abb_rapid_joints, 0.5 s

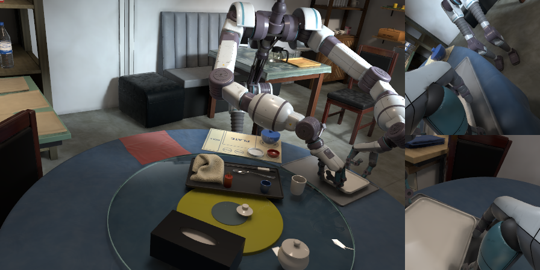R joints 84 21 -76 69 63 -44 25, 859 62 42, -11 22 -97, 89 45 0, 35, tips 20 20 153, 21 97 154, 8 54 93. L joints 88 31 -76 52 108 -96 -140, 779 229 42, 11 -22 -97, 90 44 0, 35, tips 23 -20 153, 22 -96 155, 8 -54 93. Torso joints 483. Base. Camera 1977 -734 794, -88 19 -43, 16 98 9
T_ROB_R: MoveAbsJ [84.2,21.2,-76.3,69.4,63.3,-44.0,25.1], vmax, fine, tool0;
T_ROB_R: g_MoveTo 34.9;
T_ROB_R: Set_thumb [20.1,19.9,153.1];
T_ROB_R: Set_index [21.1,96.6,154.3];
T_ROB_R: Set_middle [8.2,53.9,93.0];
T_ROB_L: MoveAbsJ [88.3,31.1,-75.8,52.5,107.8,-96.2,-139.9], vmax, fine, tool0;
T_ROB_L: g_MoveTo 34.5;
T_ROB_L: Set_thumb [23.0,-20.4,153.3];
T_ROB_L: Set_index [22.0,-96.4,154.6];
T_ROB_L: Set_middle [8.5,-54.3,93.0];
Set_torso [483.3];
Set_base [0.0,0.0,0.0];

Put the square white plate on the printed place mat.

T_ROB_R: MoveAbsJ [84.4,21.3,-76.2,70.2,63.8,-44.2,25.1], vmax, fine, tool0;
T_ROB_R: g_MoveTo 34.6;
T_ROB_R: Set_thumb [26.1,18.9,153.1];
T_ROB_R: Set_index [23.1,93.5,154.3];
T_ROB_R: Set_middle [8.2,54.0,93.2];
T_ROB_L: MoveAbsJ [88.4,31.1,-75.3,53.2,108.1,-96.1,-139.4], vmax, fine, tool0;
T_ROB_L: g_MoveTo 36.6;
T_ROB_L: Set_thumb [14.2,-17.9,153.0];
T_ROB_L: Set_index [18.8,-95.1,154.6];
T_ROB_L: Set_middle [8.5,-54.4,93.9];
